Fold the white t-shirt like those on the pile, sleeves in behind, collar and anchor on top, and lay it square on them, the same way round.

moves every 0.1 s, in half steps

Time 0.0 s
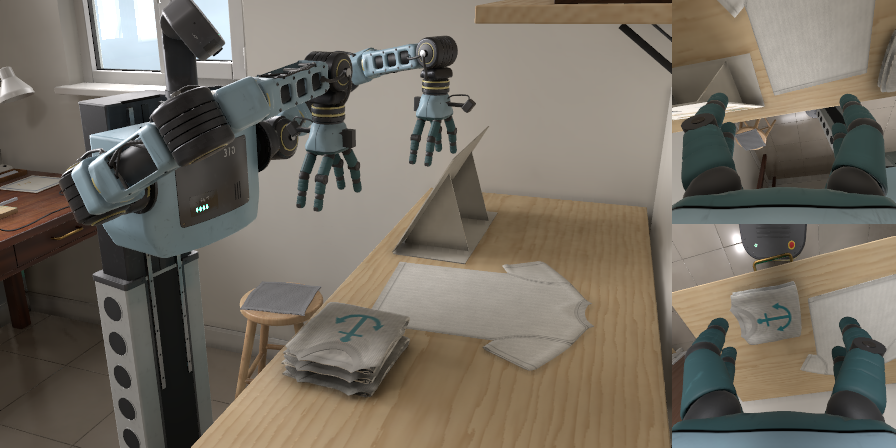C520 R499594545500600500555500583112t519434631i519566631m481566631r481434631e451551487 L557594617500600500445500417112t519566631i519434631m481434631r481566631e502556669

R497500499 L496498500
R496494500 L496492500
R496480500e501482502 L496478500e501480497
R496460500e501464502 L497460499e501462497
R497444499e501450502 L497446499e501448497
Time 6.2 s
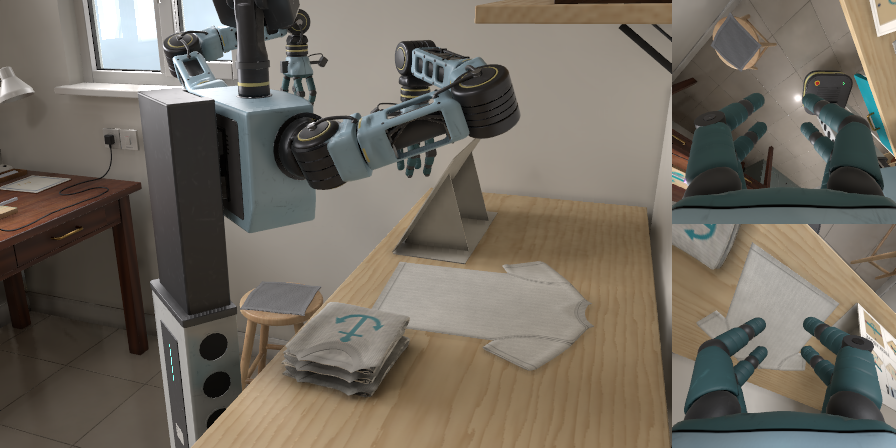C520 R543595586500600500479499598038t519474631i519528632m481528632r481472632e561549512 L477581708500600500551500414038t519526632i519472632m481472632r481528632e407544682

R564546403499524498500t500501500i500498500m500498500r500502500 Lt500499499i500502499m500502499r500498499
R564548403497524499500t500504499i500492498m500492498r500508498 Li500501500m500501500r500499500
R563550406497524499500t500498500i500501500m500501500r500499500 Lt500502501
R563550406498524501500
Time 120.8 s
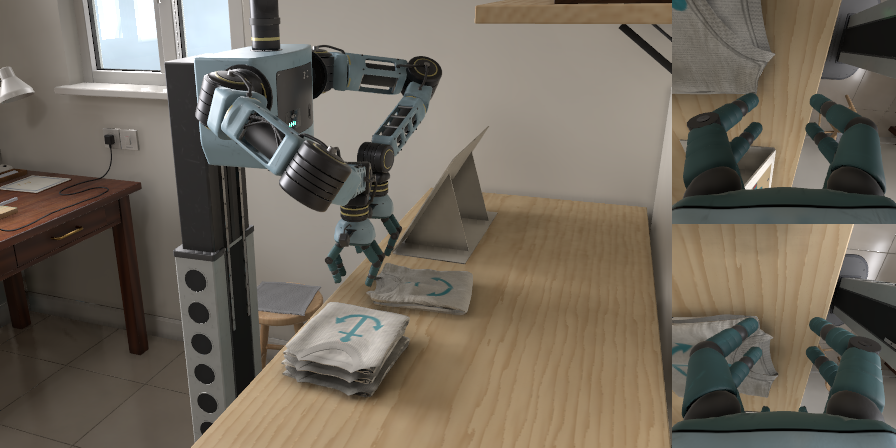C520 R511652583500600500404500529052t519466631i519534631m481534631r481466631e493577512 L525652626500600500404500529052t518534631i519466631m481466631r481534631e556562685

R491460493 L500460506
L500478504
R497492499
L498498501
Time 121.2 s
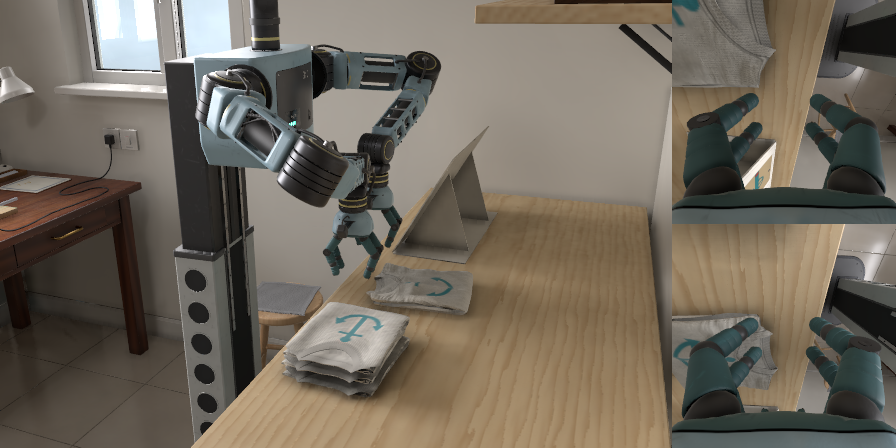C520 R510648582500600500404500529052t519466631i519534631m481534631r481466631e492574510 L525648626500600500404500529052t518534631i519466631m481466631r481534631e556559687

hold
hold
hold
R522502491 L519502488m500501500r500499500e502494493
R547506484t500506499i500491499m500491499r500510499 L538504477t500494499i500509499m500509499r500491498e505488490
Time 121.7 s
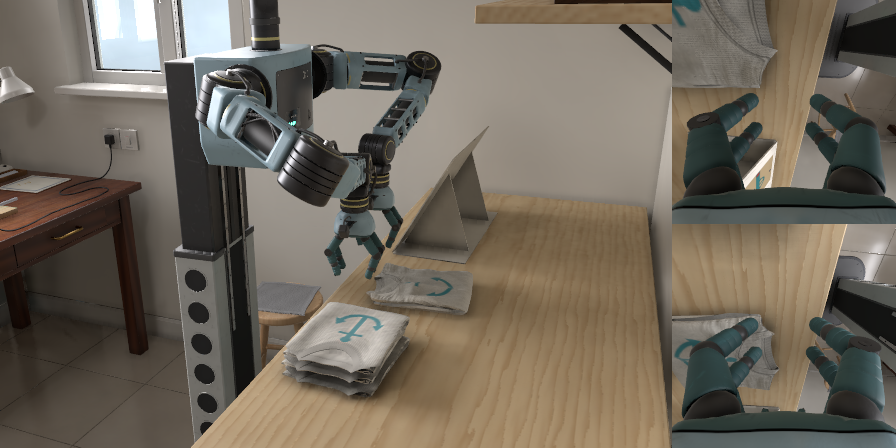C520 R512648582500600500404500529052t519466631i519534631m481534631r481466631e492574510 L526648625500600500404500529052t518534631i519466631m481467631r481534631e556559687

R564510478500498500500t500503500i500497500m500497500r500503500 L554508469500498500500t500497500i500503500m500502500r500497500
R566514477t500509499i500487498m500487498r500513498 L554512469t500492499i500512498m500512498r500488498
R559516480500498500500t500500501i500501501m500501501r500499501 L550516475t500500501i500499500m500498500r500502500
R549518483 L543520477t500501500
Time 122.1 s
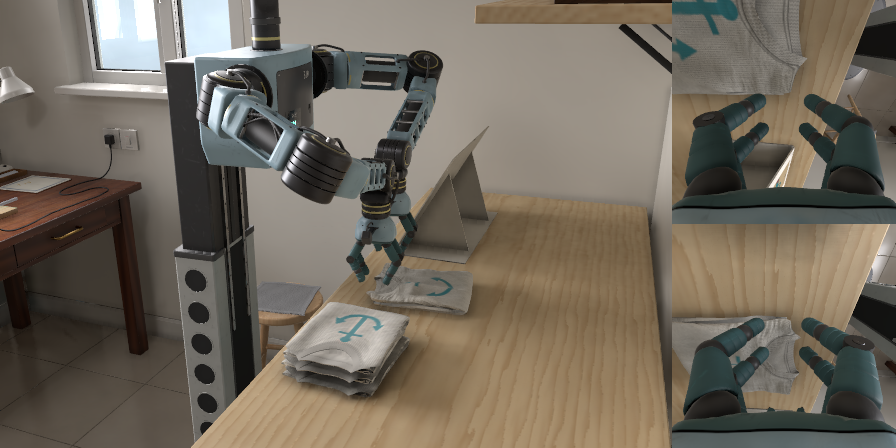C520 R523651578499600500404499528039t519472631i519527630m481527630r481473631e493573511 L535650620499600500404499528040t518529631i519473630m481473630r481527630e556559684

R540524487r500495501 L537524484i500495501r500505501
R532528488i500503500m500503500 L532530488
R526534490 L524534491
R519536493 L519536493
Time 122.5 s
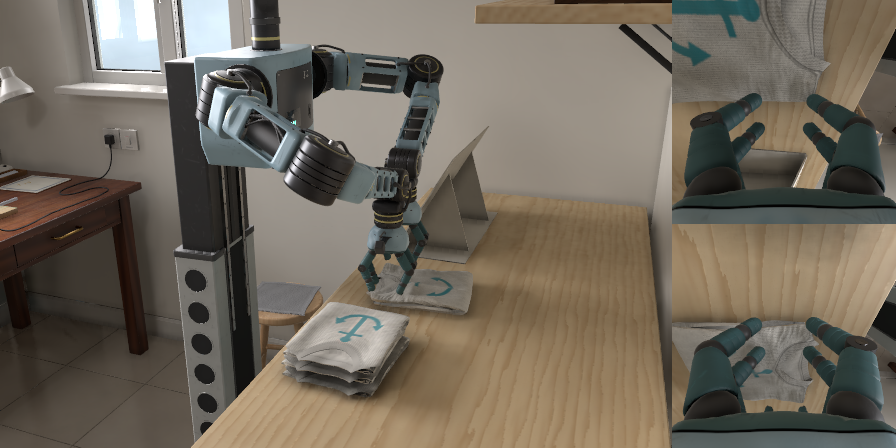C520 R529655576499600500404499528045t519469631i519531631m481531631r481469631e494575512 L541656618499600500404499528046t518531631i519469631m481469631r481531631e556561682

R511536496 L513536495
R506534498 L506534498
R502530499 L502530499
R498528501 L498526501
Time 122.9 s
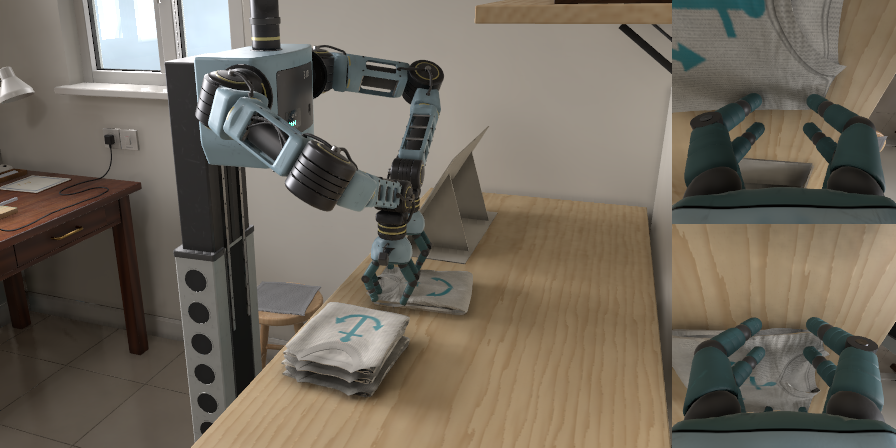C520 R530661575499600500404499528045t519469631i519531631m481531631r481469631e495577514 L542661618500600500404500528046t518531631i519469631m481469631r481531631e556564680

R497518499 L499518503
R498510501 L498510501
hold
hold
hold
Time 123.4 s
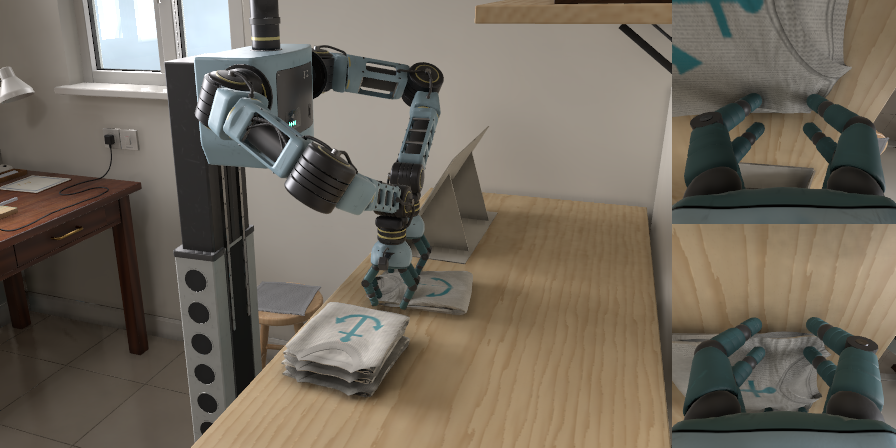C520 R530663575500600500404500528045t519469631i519531631m481531631r481469631e495578515 L542663618500600500404500528046t518531631i519469631m481469631r481531631e556566680

hold
Rr500499500
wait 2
L498500501
R498502501r500500499 L498502501
R498504501 L498504501
R498506501 L498504501
R497506499 L498504501
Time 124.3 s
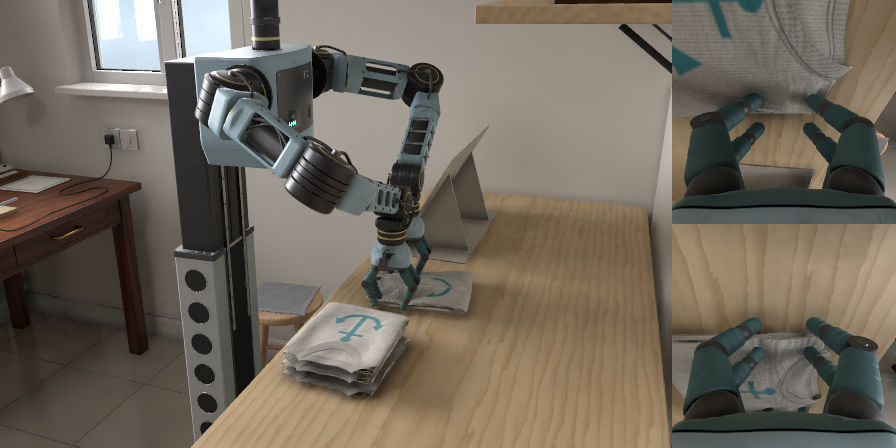C520 R530664576500600500404500528045t519469631i519531631m481531631r481469630e495579515 L542664618500600500404500528046t518531631i519469631m481469631r481531631e556566680

R497506499
L498504501
Rr500499501 Lt501500501
hold
R498504501
Rm500501501 L500502500
L500504500t500501500
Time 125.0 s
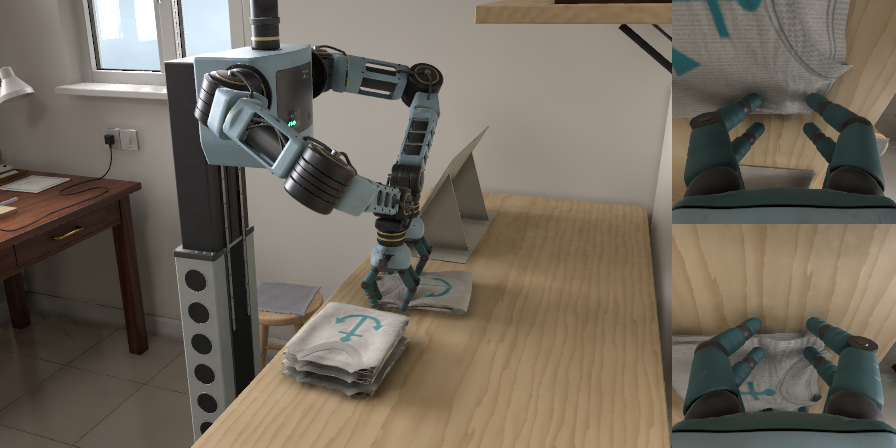C520 R530664576500600500404500528045t519469631i519531631m481531631r481469631e495579515 L542664618500600500404500528046t519531631i519469631m481469631r481531631e556566680

hold
hold
Rr500500501
hold
hold
hold
Lt499501500
Rm500502500
hold
hold
hold
Rr500499500
Rm500501500 Lt501500500i500499501
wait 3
Li500499500
R500506500t500506499i500495500m500496500r500505500 Lt500495500i500505500m500504500r500495500
R502504499t500506500 L503502501
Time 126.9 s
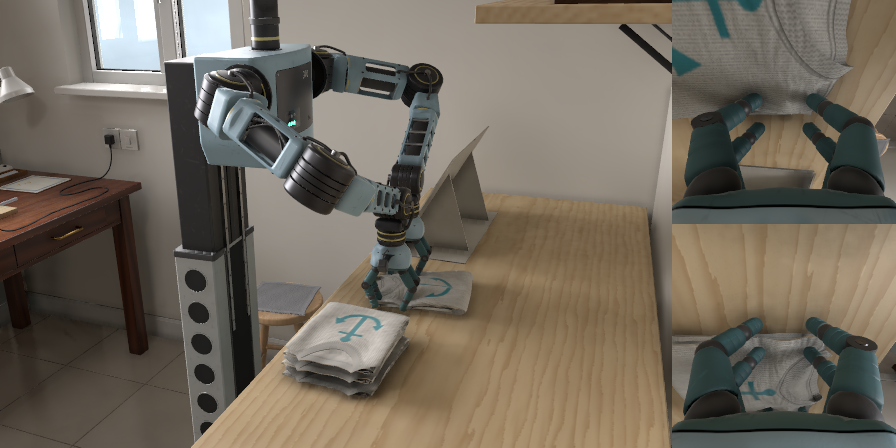C520 R530664575500600500404500528041t519472631i519529631m481531631r481470631e495579515 L542664618500600500404500528043t519529631i519470631m481470631r481529631e556566680

R504504499i500495500m500495500 L504504500t500495500i500505500m500505500r500495500
R504504499t500505500i500495500r500505500 L506504500t500495500i500505500m500504500r500495500
R504504499t500505500i500495500m500495500r500505500 Lt500495500i500505500m500504500r500495500
R504504499t500505500i500495500m500500501r500505500 L504504499t500495500i500505500m500504500r500495500
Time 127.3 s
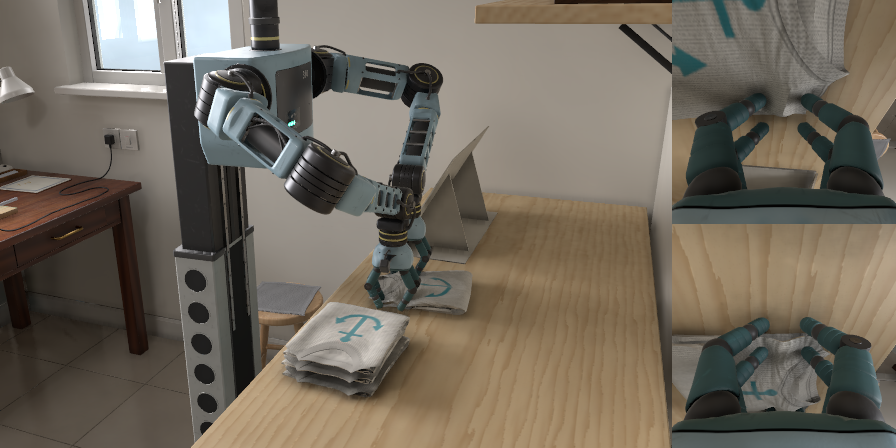C520 R531664575500600500404500528029t519478631i519524631m481528631r481473631e495579515 L543664617500600499404500528034t519524631i519474631m481475631r481524631e556566680

R506504498t500505500i500495500m500501500r500505500 L506504498t500495500i500505500m500504500r500495500
R506504498t500505500i500495500m500501500r500505500 L506504500t500495500i500505500m500504500r500495500
R506504498t500505500i500495500r500501500 L506504500t500495500i500505500m500504500r500495500
R504504499t500505500i500495500m500499500r500499500 L506504500t500495500i500505500m500499500r500495500
